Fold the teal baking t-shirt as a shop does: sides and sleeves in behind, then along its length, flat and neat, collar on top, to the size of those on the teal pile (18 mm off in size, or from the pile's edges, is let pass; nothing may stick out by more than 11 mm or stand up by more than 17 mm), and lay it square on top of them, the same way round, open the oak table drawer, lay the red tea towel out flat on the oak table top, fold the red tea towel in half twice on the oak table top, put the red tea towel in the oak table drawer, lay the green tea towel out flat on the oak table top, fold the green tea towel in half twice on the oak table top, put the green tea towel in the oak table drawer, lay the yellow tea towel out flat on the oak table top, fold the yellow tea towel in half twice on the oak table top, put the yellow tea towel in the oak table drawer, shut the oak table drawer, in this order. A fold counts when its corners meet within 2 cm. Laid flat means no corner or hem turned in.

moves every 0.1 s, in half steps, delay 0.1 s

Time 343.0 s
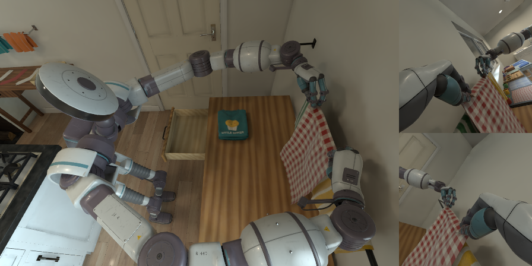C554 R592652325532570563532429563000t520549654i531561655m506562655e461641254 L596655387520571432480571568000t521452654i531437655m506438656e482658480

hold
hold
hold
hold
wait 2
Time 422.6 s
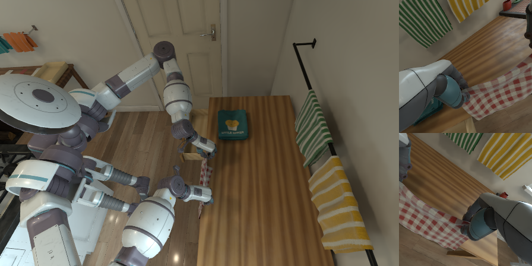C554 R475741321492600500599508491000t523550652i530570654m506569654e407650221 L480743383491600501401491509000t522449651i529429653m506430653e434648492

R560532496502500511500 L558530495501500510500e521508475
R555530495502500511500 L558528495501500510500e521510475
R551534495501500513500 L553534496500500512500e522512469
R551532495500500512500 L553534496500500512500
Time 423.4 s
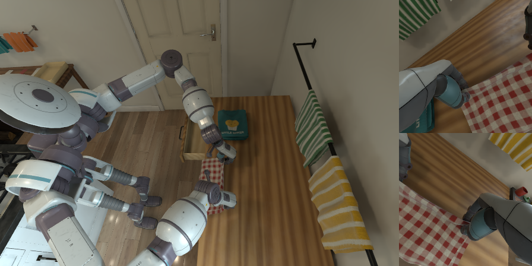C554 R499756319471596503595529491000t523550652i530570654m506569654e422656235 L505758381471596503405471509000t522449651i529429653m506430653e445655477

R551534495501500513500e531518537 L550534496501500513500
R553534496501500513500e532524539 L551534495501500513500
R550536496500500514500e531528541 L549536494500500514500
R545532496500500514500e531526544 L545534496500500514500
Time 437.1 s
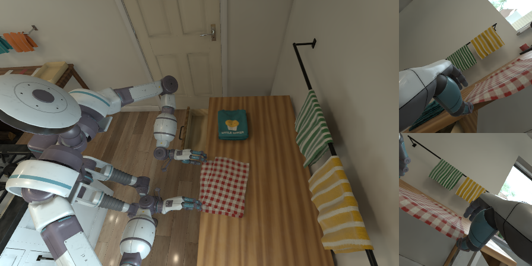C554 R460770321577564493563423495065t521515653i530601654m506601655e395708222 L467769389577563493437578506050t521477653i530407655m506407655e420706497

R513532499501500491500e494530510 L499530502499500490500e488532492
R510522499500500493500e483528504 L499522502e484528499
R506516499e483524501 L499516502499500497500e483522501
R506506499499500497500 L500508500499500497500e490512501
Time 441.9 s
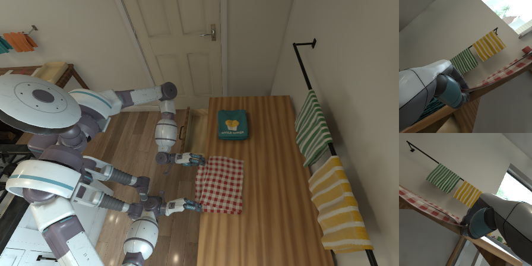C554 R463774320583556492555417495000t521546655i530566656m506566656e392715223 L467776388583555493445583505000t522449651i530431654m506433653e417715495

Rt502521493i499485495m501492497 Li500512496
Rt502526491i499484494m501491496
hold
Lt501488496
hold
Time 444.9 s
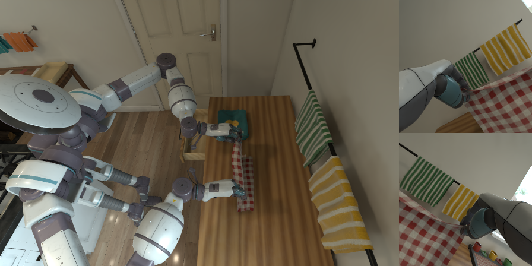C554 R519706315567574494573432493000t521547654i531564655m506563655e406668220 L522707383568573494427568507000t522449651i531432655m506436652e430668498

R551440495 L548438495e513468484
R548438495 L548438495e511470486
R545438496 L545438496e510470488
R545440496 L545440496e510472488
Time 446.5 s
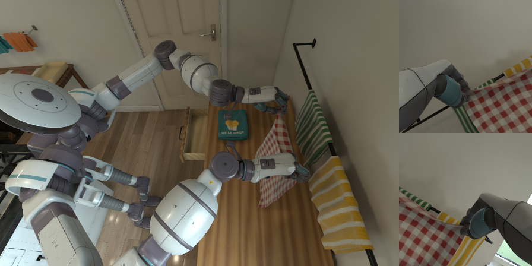C554 R559652311567574494574433493000t521547654i531564655m506563655e420642235 L562653380567574494426567507000t522449651i531432655m506436653e440641481

R527462498 L525462497499500497500e506484483
R517472499 L517474499
R507486500 L509484501
hold
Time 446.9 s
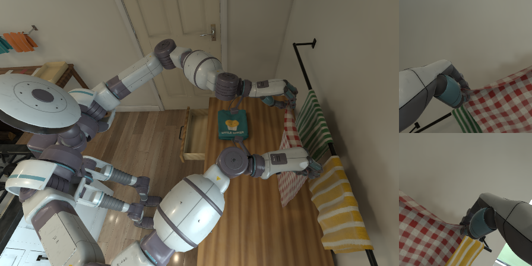C554 R564645311567574494573432493000t521547654i531564655m506563655e422638239 L567646380568573494427568507000t522449651i531432655m506436653e442637477

hold
hold
hold
R500500500
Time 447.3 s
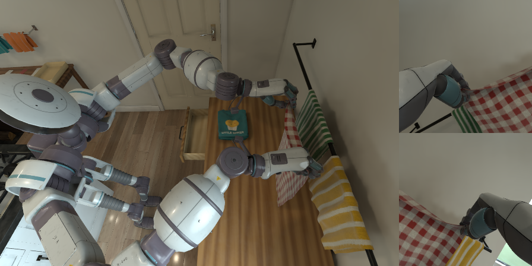C554 R564645311568574494573432493000t521547654i531564655m506563655e422638239 L568646379568573494427568507000t522449651i531432655m506436653e442637477

hold
hold
hold
hold
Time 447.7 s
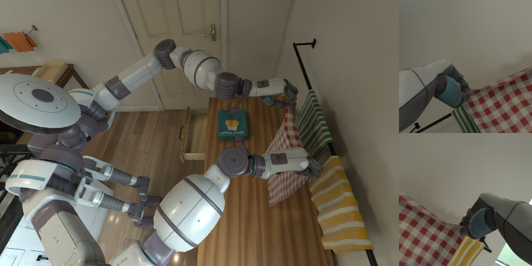C554 R564645311568573494573432493000t521547654i531564655m506563655e422638239 L568646379568573494427568507000t522449651i531432655m506436653e442637477

hold
hold
hold
hold
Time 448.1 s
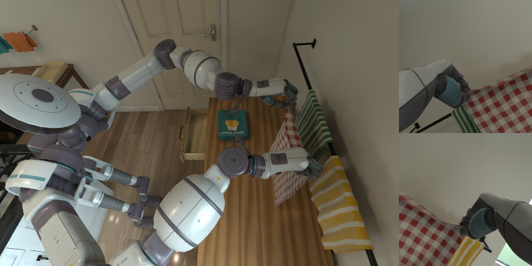C554 R564645311568573494573432493000t521547654i531564655m506563655e422638239 L568646379568573494427568507000t522449651i531432655m506436653e442637477

hold
hold
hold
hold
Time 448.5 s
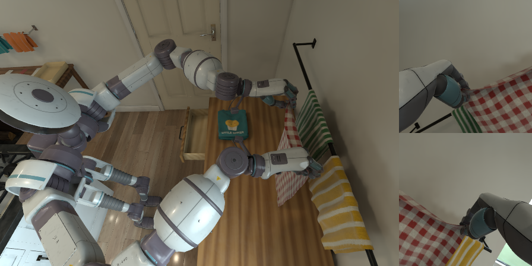C554 R564645311568573494573432493000t521547654i531564655m506563655e422638239 L568646379568573494427568507000t522449651i531432655m506436653e442637477

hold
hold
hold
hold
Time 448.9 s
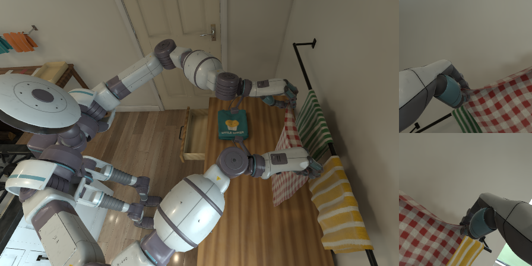C554 R564645311568573494573432493000t521547654i531564655m506563655e422638239 L568646379568573494427568507000t522449651i531432655m506436653e442637477

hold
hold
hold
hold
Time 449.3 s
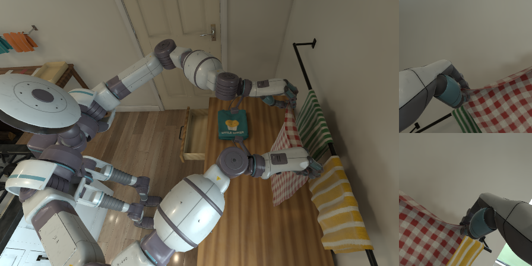C554 R564645311568573494573432493000t521547654i531564655m506563655e422638239 L568646379568573494427568507000t522449651i531432655m506436653e442637477

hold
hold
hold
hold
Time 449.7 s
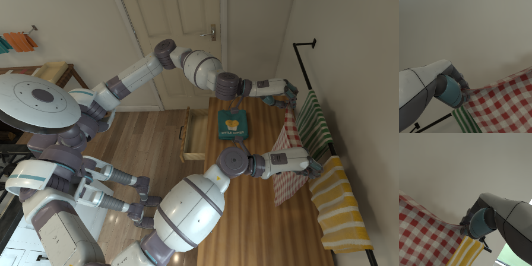C554 R564645311568573494573432493000t521547654i531564655m506563655e422638239 L568646379568573494427568507000t522449651i531432655m506436653e442637477

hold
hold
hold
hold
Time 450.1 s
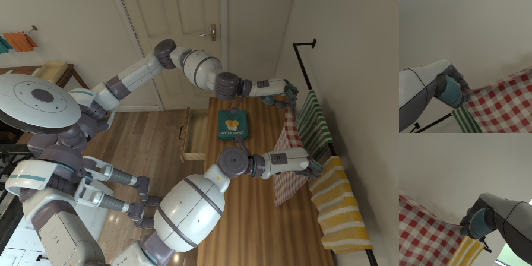C554 R564645311568573494573432493000t521547654i531564655m506563655e422638239 L568646379568573494427568507000t522449651i531432655m506436653e442637477

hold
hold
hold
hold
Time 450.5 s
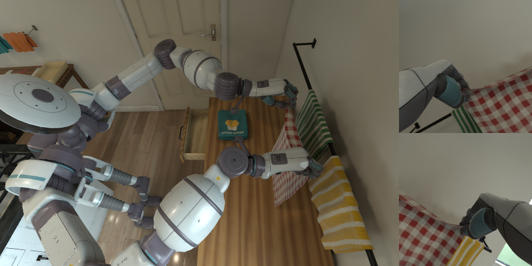C554 R564645311568573494573432493000t521547654i531564655m506563655e422638239 L568646379568573494427568507000t521449651i531432655m506436653e442637477

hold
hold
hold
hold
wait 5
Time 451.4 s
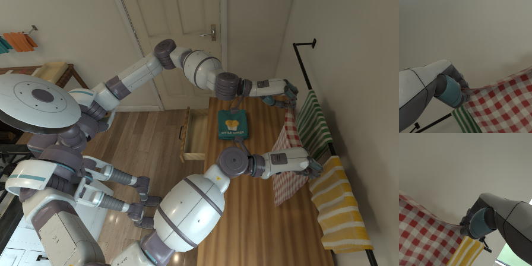C554 R564645311568573494573432493000t521547654i531564655m506563655e422638239 L568646379568573494427568507000t521449651i531432655m506436653e442637477

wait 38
R503500499 L503500499
R507500500 L506500499
R513502499 L513502499
R517502499 L518502497
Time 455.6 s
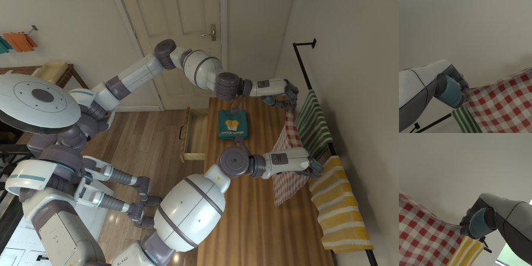C554 R565645311568573494573432493000t521547654i531564655m506563655e422638240 L568646379568573494427568507000t521449651i531432654m506436653e442637476

R523502498 L524502496
R528500497 L528500497
R532500499 L532500499
R534500498 L534500498e511500479
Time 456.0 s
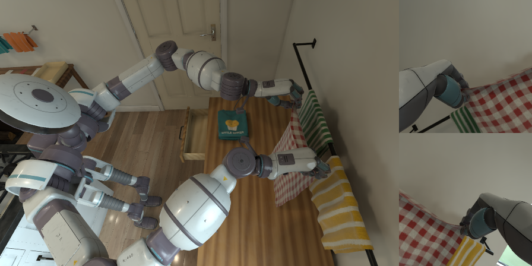C554 R570645310567574494573432493000t521547654i531564655m506563655e425639242 L573646379568573494427568507000t521449651i531432654m506436653e444638473

R537502498 L535502497e511496476
R537500498 L535500497
R537506495e515500524 L535504497
R535494497 L537496495
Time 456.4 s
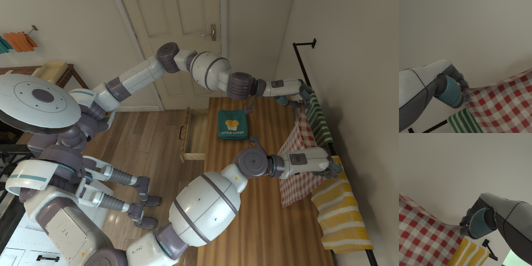C554 R578646310567574494574433493000t521547654i531564655m506563655e429640247 L581647378567574494427568507000t521449651i531432654m506436653e447638468

R531500496 L533500497
R530504498 L528502497
R525500497 L524500499
R520500499 L520500499
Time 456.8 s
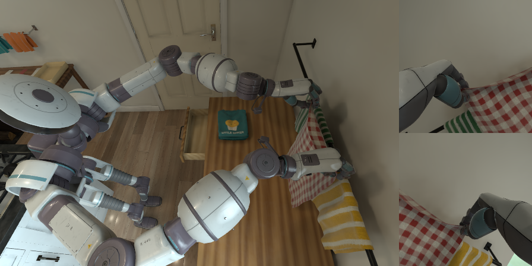C554 R586646309567574494574433493000t521547654i531564655m506563655e432639254 L589647377568573494427568507000t521449651i531432654m506436653e450639461

R513500499 L513498499
R507502500 L507500500
R500508500 L500508500
R493514500 L494514501e498502506
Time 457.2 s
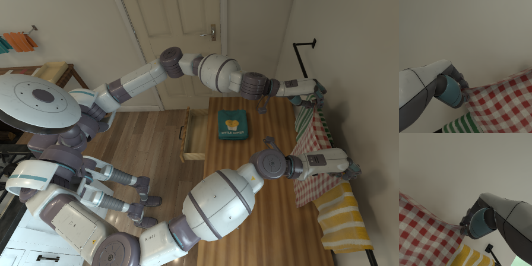C554 R588646309567574494573432493000t521547654i531564655m506563655e433640255 L591647377568573494427568507000t521449651i531432654m506436653e450639460

R486518500 L487518501
R480518501 L480518501
R476516504e490502482 L475520503
R472516503e486504477 L472518503
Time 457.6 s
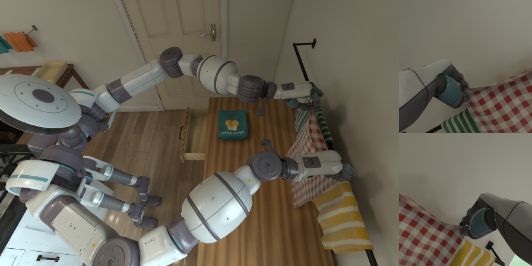C554 R585650309568573494573432493000t521547654i531564655m506563655e432642251 L588651377568573494427568507000t521449651i531432654m506436653e449641464

R467516503e484506473 L469516504
R466520502 L467518503
R466514502 L466516502e488500526
R467512503 L466512504
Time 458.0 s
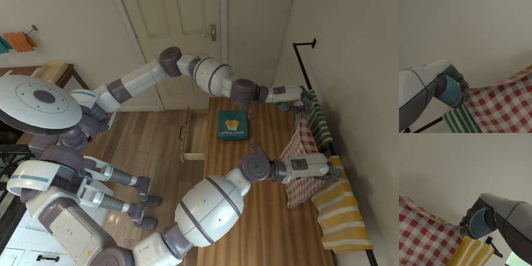C554 R578654310568573494573432493000t521547654i531564655m506563655e428644246 L581655378568573494427568506000t521449651i531432654m506436653e447643469

R466516504 L467516503
R467520503 L469520504
R472520503 L473520502
R473522502e488506482 L475520503
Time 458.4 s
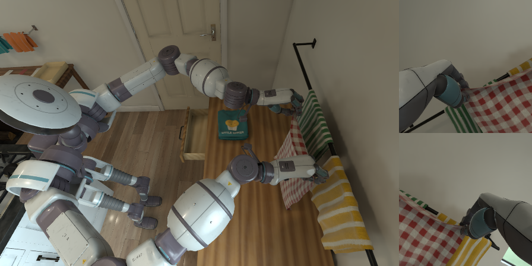C554 R571657310568573494573432493000t521547654i531564655m506563655e425646241 L574658379568573494427568507000t521449651i531432654m506436653e445645474

R477518502e490502486 L477520502
R483514501e494502491 L483514501
R490512501 L490512501
hold
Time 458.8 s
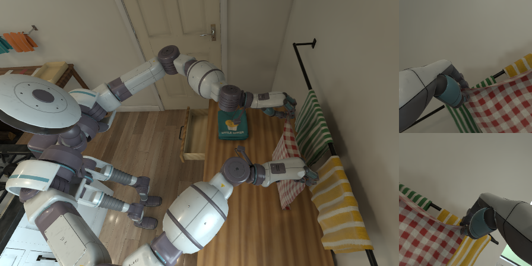C554 R566661311568573494573432493000t521547654i531564655m506563655e424647239 L570662379568573494427568507000t521449651i531432654m506436653e444646476

hold
hold
hold
hold
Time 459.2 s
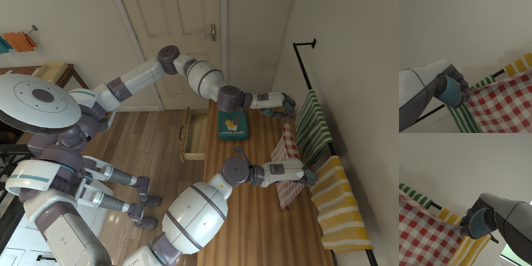C554 R566661311568573494573432493000t521547654i531564655m506563655e423647239 L570662379568573494427568507000t521449651i531432654m506436653e444646477

hold
hold
hold
hold
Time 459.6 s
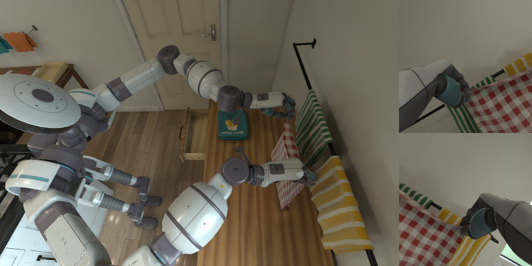C554 R566661311568573494573432493000t521547654i531564655m506563655e423647239 L569662379568573494427568507000t521449651i531432654m506436653e444646477

hold
hold
hold
hold
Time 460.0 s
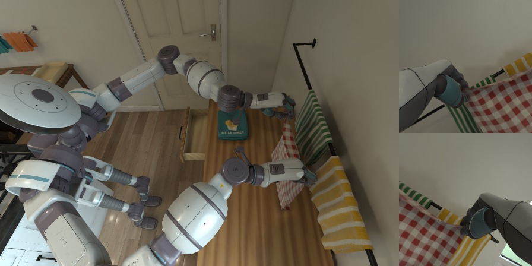C554 R566661311568573494573432493000t521547654i531564655m506563655e423647239 L569662379568573494427568507000t521449651i531432654m506436653e444646477

hold
hold
R498502499 L497502501
R490510501 L490512501
R479522503 L480522501
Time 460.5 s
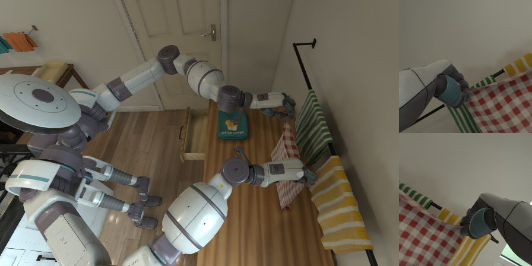C554 R566661311568573494573432493000t521547654i531564655m506563655e423647238 L569662379568573494427568507000t521449651i531432654m506436653e444646477

R467534503 L469534504
R457544503e485524476 L459544505498500499500e485520526
R448554502501500498500e480524473 L450558504
R444562506e478528472 L445562505501500498500
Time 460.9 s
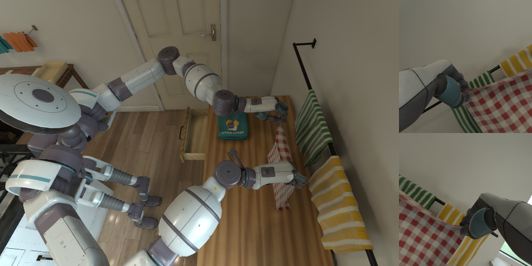C554 R560668311568573494573432493000t521547654i531564655m506563655e421651235 L563669380568573494427568506000t521449651i531432654m506436653e442650481

R440564504498500499500e476534470 L442564505501500498500
R442566505e477532473 L442566505
R442566505500500500500e477532476 L442564505
R439564506e480532480 L442566505500500500500
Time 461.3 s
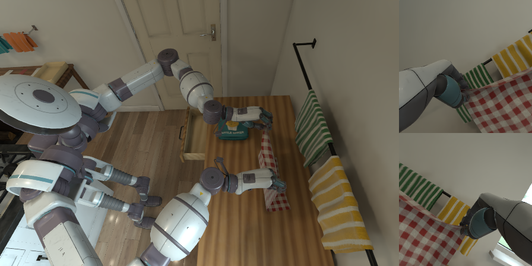C554 R547681312569572494572431494000t521547654i531564655m506563655e416658228 L550683381569572494428569506000t521449651i531432654m506436653e438657488

R440566504500500500500e480534480 L443568504
R442564505e482532484 L445566505501500498500
R442564505e479534481 L442566505
R442564505500500500500e481534485 L442564505
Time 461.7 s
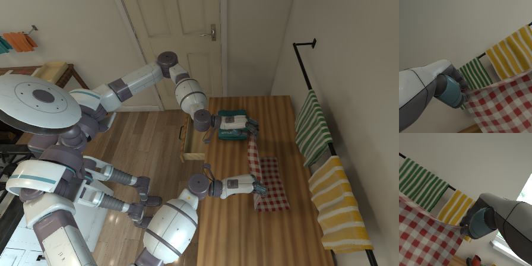C554 R534695314570572494571430493000t521547654i531564655m506563655e411665224 L537697382570571494429570506000t521449651i531432654m506436653e434664493

R440566504e479536484 L442566505
R440566504e481534488 L442568505500500500500
R442564505498500499500e483532489 L445564505
R442564505e484534492 L443566504501500498500
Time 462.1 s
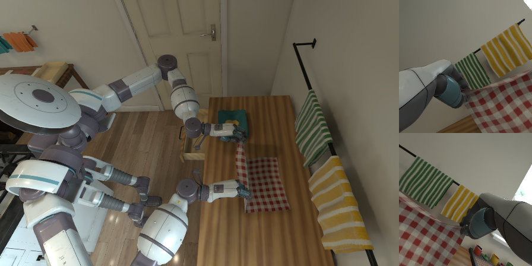C554 R521709315570571494571430493000t521547654i531564655m506563655e406673220 L524710383570571493429571507000t521449651i531432654m506436653e431671497

R441564507499500497500e482538491 L442568505499500497500
R439564506500500496500e483540494 L442566505499500494500
R440568504500502496500e484542495 L442568505500498496500
R440564504499502494500e483542496 L442564505500498496500
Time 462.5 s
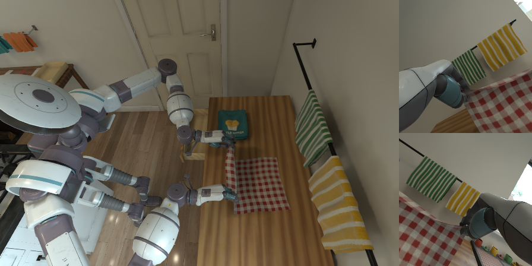C554 R507725316572569494569428494000t521547654i531564655m506563655e402683218 L510726385572569493432573506000t521449651i531432654m506436653e427682500

R440566504499500494500e482542498 L442566505499500494500
R442566505499500494500e484542499 L440568504500500493500
R441566507499500494500e484544502 L442568505
R441564507499500494500e484544502 L443566504500500496500
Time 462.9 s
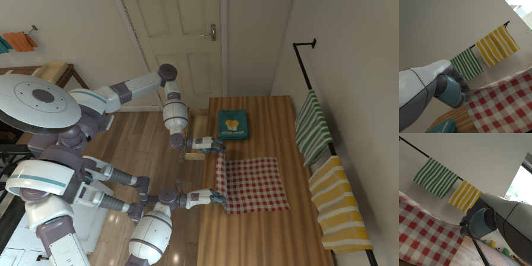C554 R495737317575566494566425494000t521547654i531564655m506563655e399690218 L499738386575566493434575506000t521449651i531432654m506436653e424689500

R440566504500500496500e485544505 L443568504499500494500
R440566504500500496500e485544505 L440568504499500494500
R442564505500500493500e486544507 L442566505500500493500
R441564507e486546510 L442566505
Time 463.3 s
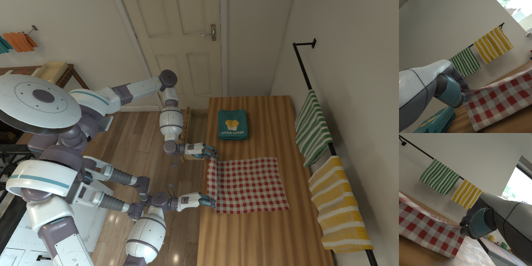C554 R482751318577563494563423494000t521547654i531564655m506563655e395699218 L486752387577563493437578505000t521449651i531432654m506436653e421699500

R445562505500500496500e486542510 L445562505500500496500
R447558504499500494500e488540511 L449558505500500496500
R456548502 L457548503499500494500
R463542505499502497500 L463544502
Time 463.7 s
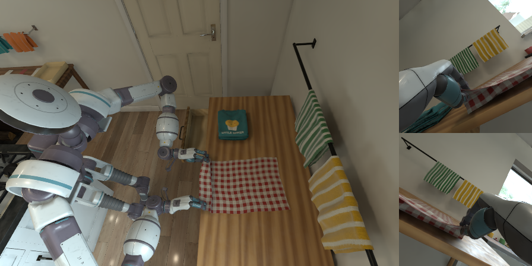C554 R469765320580559493559420495000t521547654i531564655m506563655e391710221 L473767388580559492441580505000t520449651i531432654m506436653e417710498

R472532503 L473534502499500497500
R477526502499500497500 L479526503
R486518500 L484518502501498498500
R490512501e502504504 L488512500
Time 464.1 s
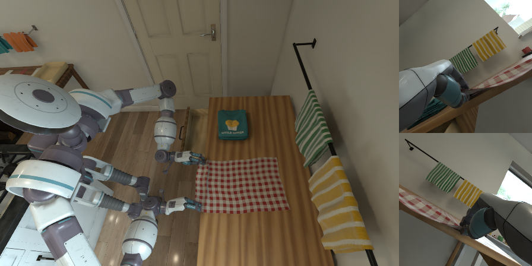C554 R463772320581558493557418495000t521547654i531564655m506563655e389715222 L467773388581558492443582505000t520449651i531432654m506436653e415715497

R496504500 L496506500500500500500
hold
hold
hold
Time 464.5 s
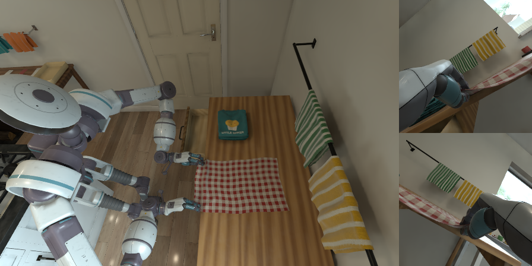C554 R462773320581558493557418495000t521547654i531564655m506563655e390715222 L466774388582557493443582505000t520449651i531432654m506436653e415715497

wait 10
Rt502522492i498486494m500495497 Lt503489496i499511496m500502499
R499502502t501513495i498494497m500500498 Lt502495499i499505498m500499500
Rt500502498i498504499m500505499 Lt501503501i499499499m500495501
Rt500497499i498508500m500507500 Lt501506502i499497500m500494501
Ri499505499m500506501 Lt502506502m500495501
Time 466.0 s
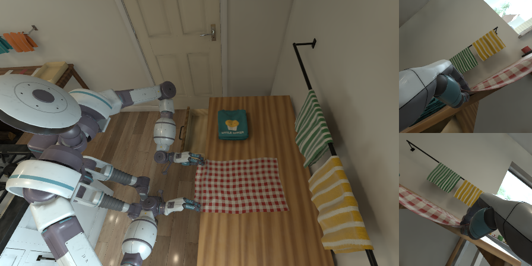C554 R462773320581558493557418495000t521548653i530567655m506565654e390715222 L466774388582557493443582505000t520449651i530432654m506434653e415715497

hold
Rt500497500i500502499m500503500 Lt500505500i500496500m500496500
Rt500495500i500504500m500504500 L500502500t500505500i500495500m500496500
hold
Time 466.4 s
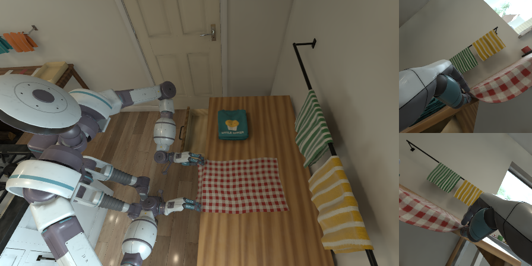C554 R462773320581558493557418495006t521545653i530572654m506572655e390715222 L466774388582557493443582505006t522455653i530429654m506428654e415715497

hold
Rt500497500i500503500m500503500 Lt500503500i500497500m500497500
R498500499t500495500i500505500m500505500 L497500501t500505500i500496500m500495500
Lt500504500
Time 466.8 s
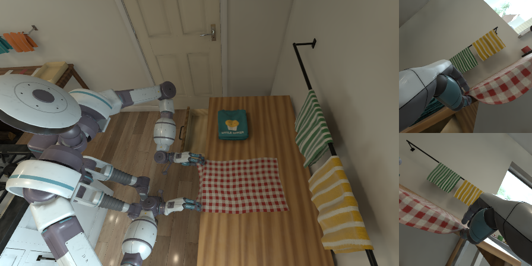C554 R462773320581558493557418495018t521539653i530577654m506577655e390715222 L466774388582557493443582505018t521461653i530423654m506423654e415715497

hold
Rt500498500i500502500m500502500 Lt500502500i500497500m500498500
R498500499501500503500t500497500i500503500m500503500 L500500500501500503500t500503500i500496500m500497500
R493498500500500507500t500497500i500503500m500503500 L493498500500500507500t500503500m500497500
R484496502501500510500t500497500i500503500m500503500 L483494501501500510500t500503500i500497500m500497500e500488507
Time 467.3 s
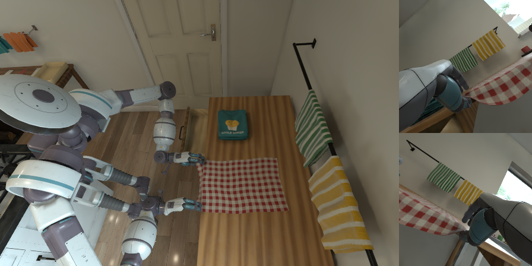C554 R462773320581558493558419495025t521535653i530581654m506581655e390715222 L465774388581558493442581505025t521465653i530419654m506419654e414715497

R476494504502500511500t500497500i500503500m500503500 L476494504502500511500t500503500i500498500m500497500e499486509
R473494502502500511500i500502500 L475494503502500511500
R476494501501500510500 L477496502501500510500t500502500i500499500m500498500
R482496503500500507500 L480496501500500507500
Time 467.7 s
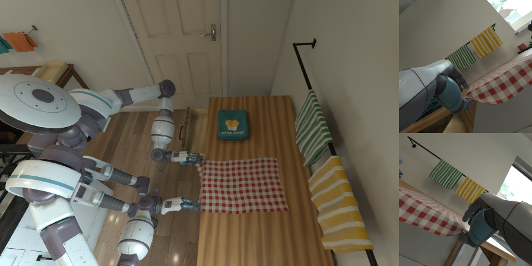C554 R457772321576564494564424494032t521532653i530585654m506585655e388713220 L461774389576564493436577506032t521468653i530416654m506416654e414713499

R489496502 L487498501
hold
hold
hold
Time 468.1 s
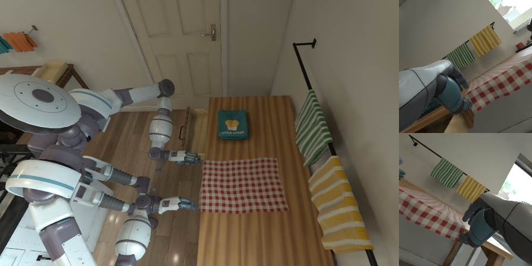C554 R454771321574567494567426494033t521531653i530585654m506585655e387713219 L458773389574567493434575506034t521469653i530415654m506415654e413713500

hold
R500486500500500507500t501499500i500501500m500501500 L500484500500500507500t500501500i500499500
R503468499501500513500t501498500i500502500m500502500e506470487 L503468499501500513500t500502500i500498500m500498500e506472513
R506450499501500520500t500497500e507454481 L506450499501500520500e508456517
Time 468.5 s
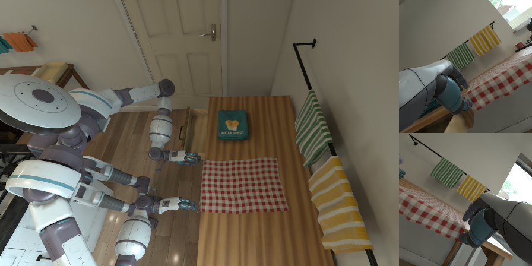C554 R455769321572569494569428493034t521531653i530585654m506585655e387710218 L458771389572569494431572506034t521469653i530415654m506415654e413710501

R508444498501500524500m500502500e506450480 L507444500501500524500t500502500i500498500e508450522
R510446499502500527500t500498501i500502500m500502500e506448483 L510446499503500525500t501502500i500498500m500498500e509450520
R514458500502500527500t500498500e509452487 L514458500503500525500e510452514
R532466502503500525500t500498500i500503500m500502500e516454494 L531466496503500525500t500503500i500498500m500498500e515452510
